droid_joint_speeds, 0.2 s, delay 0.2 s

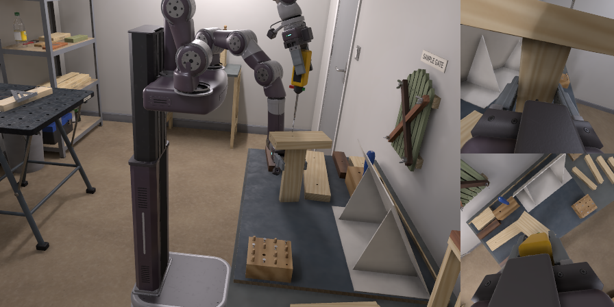R joints 0 -19 31 105 -14 44 36, 410 -230 1332, 34 -17 -92, -46 -89 0, 46. L joints -31 84 30 60 -44 -87 4, 420 -210 994, 26 -96 3, -97 -26 0, 70. Torso joints 911. Base. Camera 281 -1456 1572, -6 91 -41, 99 9 6

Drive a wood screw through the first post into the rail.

[-0.02, 0.03, 0.02, 0.02, -0.03, -0.06, 0.06, 0.61, 0.00, 0.03, -0.01, -0.03, 0.00, 0.00, 0.00, 0.37, 0.008, 0.000, 0.000, 0.00]
